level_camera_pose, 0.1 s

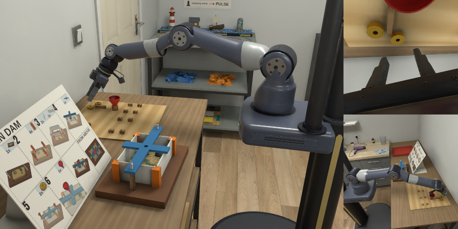R -361 581 1448, -53 83 -15, 27 0 -96, 50. Base. Camera 1492, 0 42 91, 100 -1 0
R410645612447583485527500404050 B500500500

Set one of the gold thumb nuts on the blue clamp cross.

R410646612446583485527500404046
